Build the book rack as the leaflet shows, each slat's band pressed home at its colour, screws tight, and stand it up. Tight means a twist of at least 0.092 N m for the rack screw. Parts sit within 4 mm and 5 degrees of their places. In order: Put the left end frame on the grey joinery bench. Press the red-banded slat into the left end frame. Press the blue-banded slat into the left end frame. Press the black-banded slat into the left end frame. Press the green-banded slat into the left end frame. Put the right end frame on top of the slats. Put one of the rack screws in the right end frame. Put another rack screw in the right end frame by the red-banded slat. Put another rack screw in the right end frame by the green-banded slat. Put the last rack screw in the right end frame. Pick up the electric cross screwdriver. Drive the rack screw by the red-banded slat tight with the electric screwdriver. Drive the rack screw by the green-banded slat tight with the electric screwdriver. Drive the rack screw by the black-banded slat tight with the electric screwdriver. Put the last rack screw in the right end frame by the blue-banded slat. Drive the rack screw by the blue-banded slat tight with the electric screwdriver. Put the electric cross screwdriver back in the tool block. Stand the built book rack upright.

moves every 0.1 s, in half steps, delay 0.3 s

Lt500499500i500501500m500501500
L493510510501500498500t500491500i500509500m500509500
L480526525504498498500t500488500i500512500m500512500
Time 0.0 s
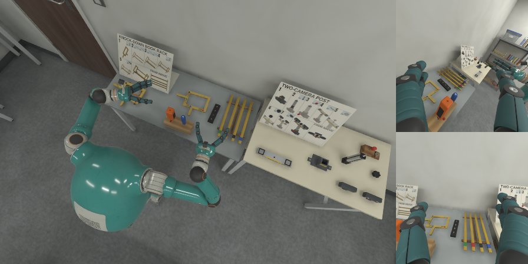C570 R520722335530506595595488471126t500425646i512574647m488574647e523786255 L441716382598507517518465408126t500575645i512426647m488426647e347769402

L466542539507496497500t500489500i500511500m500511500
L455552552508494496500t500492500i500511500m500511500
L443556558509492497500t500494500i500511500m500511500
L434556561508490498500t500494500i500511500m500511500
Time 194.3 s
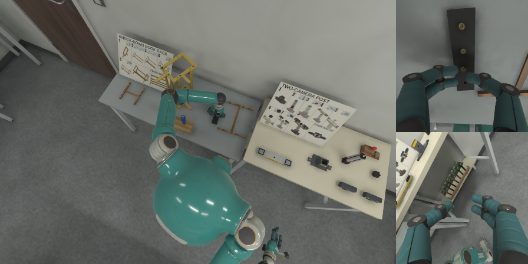C570 R615804210557558559525556421034t500474645i512525646m488525646e511747166 L534815394498600499592501460012t500515629i512486631m488486631e465735384

hold
L500500500497500498500
L500500500495500494500
L499502502496498492500
L499502502496500492500
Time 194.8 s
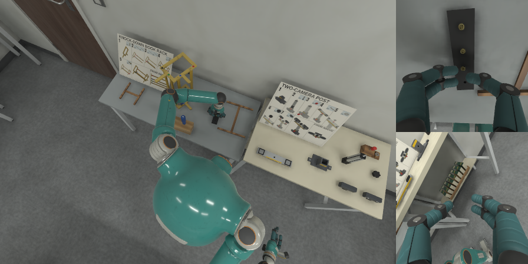C570 R615804210557558559525556421034t500474645i512525646m488525646e511747166 L534815394499600499592501460012t500515629i512486631m488486631e465735384

L500504500493500493500
L500502500493500493500
L499502502496500492500
L499502502496500492500
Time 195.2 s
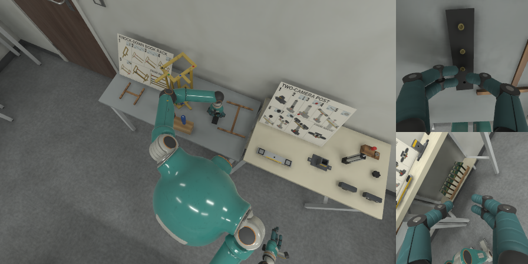C570 R615804210557558559525556421034t500474645i512525646m488525646e511747166 L534815394504600495591494460012t500515629i512486631m488486631e462735384

L500504500495500494500
L500506500
L501510498
L501510498
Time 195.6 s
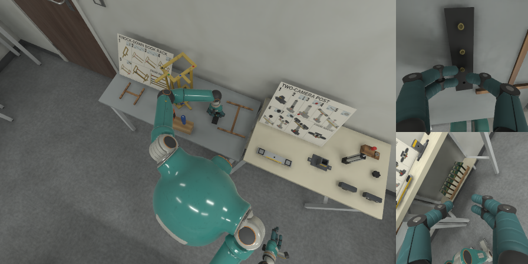C570 R615804210557558559525556421034t500474645i512525646m488525646e511747166 L534816394510599490591487461012t500515629i512486631m488486631e459736383

L500506500
L500502500
hold
hold
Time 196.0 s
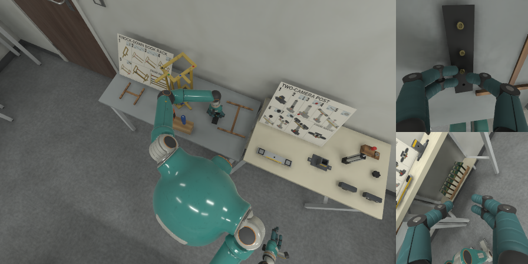C570 R615804210557558559525556421034t500474645i512525646m488525646e511747166 L534817394511599490591486461012t500515629i512486631m488486631e459737383

hold
hold
L500502500
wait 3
Lt500494500i500506499m500505500
hold
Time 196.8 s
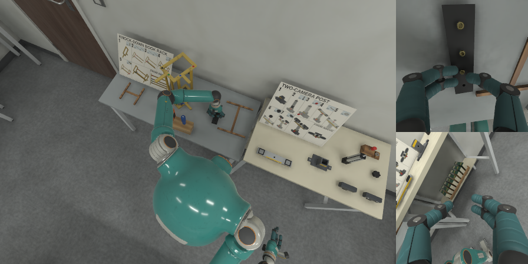C570 R615804210557558559525556421034t500474645i512525646m488525646e511747166 L534818394511599490591486461012t500515629i512486631m488486631e459737383

Lm500505500
Lt500496500i500505500m500505500
Lt500501500i500501500m500505500
Lt500500499i500501499m500500499
Lt500498497i500503497m500500498
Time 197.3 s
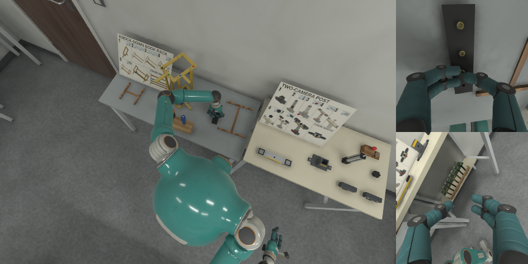C570 R615804210557558559525556421034t500474645i512525646m488525646e511747166 L534818394511599490591486461003t500510630i512490631m488491631e459737383

hold
Lt500496498m500501499
Lt500497499i500504499m500501500
hold
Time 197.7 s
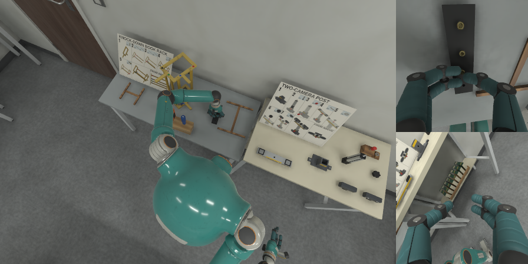C570 R615804210557558559525556421034t500474645i512525646m488525646e511747166 L534818394511599490591486461001t500510629i512490630m488493629e459737383

hold
hold
Lt500495497i500505497m500502499
Lt500494497i500507497m500503499
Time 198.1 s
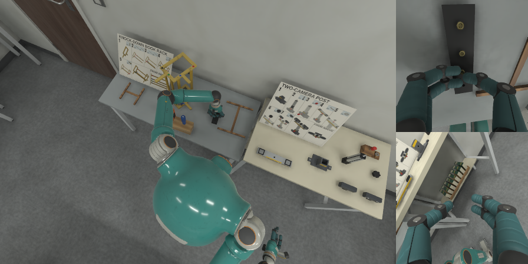C570 R615804210557558559525556421034t500474645i512525646m488525646e511747166 L534818394511599490591486461001t500510630i512490631m488494629e459737383

L500498500t500494496
L500496500i500507496
L500494500t500494496i500508496m500501500
Lm500501500
L500498500
hold
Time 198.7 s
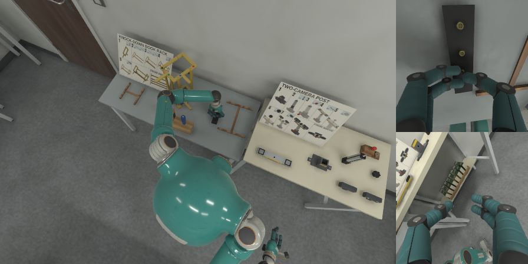C570 R615804210557558559525556421034t500474645i512525646m488525646e511747166 L534817394511599490591486461000t500509630i512490631m488497628e459737383

hold
L497486501
L496470502
L495454504
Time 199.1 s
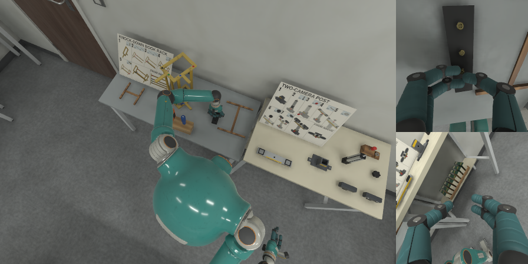C570 R615804210557558559525556421034t500474645i512525646m488525646e511747166 L534817394511599490591486461000t500509630i512490632m488498628e459737383

L492444502501500503500
L484426501504500508500
L476410500508500513500e487442513
L470402501511498515500t500494497i500509495e489436512
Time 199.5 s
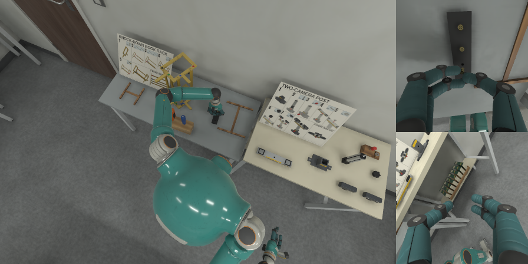C570 R615804210557558559525556421034t500474645i512525646m488525646e511747166 L533809395510599490591486461000t500509630i512490632m488498628e457734384

L468402500512498518500e493440507
L470400501509500516500
L473398501505502513500
L474400499502502511500
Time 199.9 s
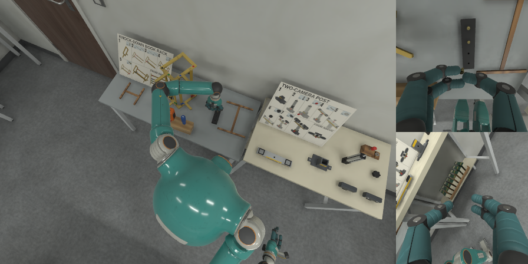C570 R615804210557558559525556421034t500474645i512525646m488525646e511747166 L528789395501600497592498461000t500509630i512490632m488498628e454722386

L476396503502504508500
L475398507498504506500
L474398513496504502500
L467402526
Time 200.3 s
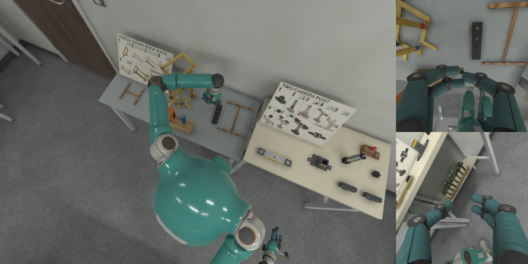C570 R615804210557558559525556421034t500474645i512525646m488525646e511747166 L522766395493600502591507460000t500509630i512490632m488498628e452711387

L461408539501500498500e472446488
L457418548502500497500e471444485
L451424556501502496500e470458484
L446436565499504494500
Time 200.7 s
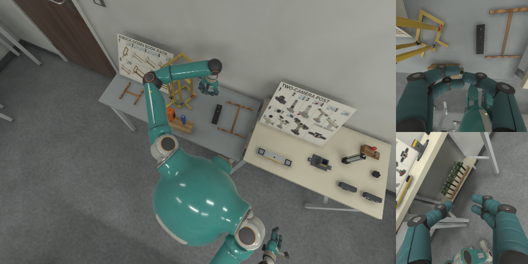C570 R615804210557558559525556421034t500474645i512525646m488525646e511747166 L515744399492600501590508458000t500509630i512490632m488498628e448701386

L441448571499504494500
L444458578499500494500
L447466580499496494500
L455484573501494496500
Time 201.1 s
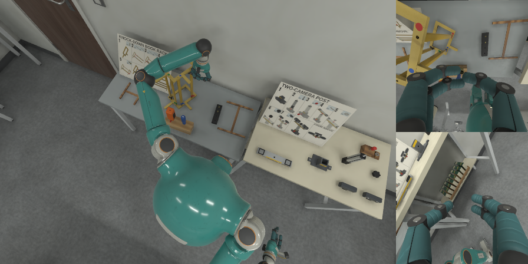C570 R615804210557558559525556421034t500474645i512525646m488525646e511747166 L503728412496600501590504456000t500509630i512490632m488498628e442691382

L465502561501492496500
L481522535
L495536511502498501500
L499526502i500510494
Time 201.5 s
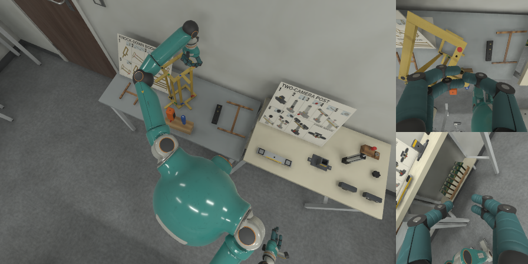C570 R615804210557558559525556421034t500474645i512525646m488525646e511747166 L492722429500600499591499459000t500509630i512490632m488498628e441690382

hold
hold
hold
hold
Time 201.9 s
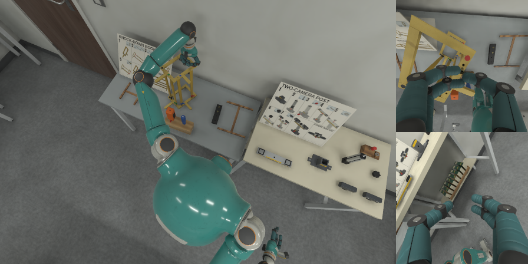C570 R615804210557558559525556421034t500474645i512525646m488525646e511747166 L491728432500600500592499461000t500509630i512490632m488498628e440692382

L502504497504500501500
L503506495511500502500
L502506497512500504500
L502508497511500502500
